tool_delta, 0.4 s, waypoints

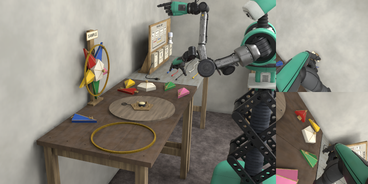R 276 564 2053, 13 88 45, -85 -13 51, 72, tips 15 -12 123, 15 106 124, 6 44 74, -10 40 66, -21 39 60. L 170 110 1829, -49 13 86, 87 10 48, 72, tips 15 12 123, 15 -106 124, 6 -44 74, -10 -40 66, -21 -39 60. Base. Camera 720, 0 33 95, 100 0 0

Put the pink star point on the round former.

R520459533505481481499t500500500i500500500m500500500r500500500l500500500 L500500500500500500499t500500500i500500500m500500500r500500500l500500500
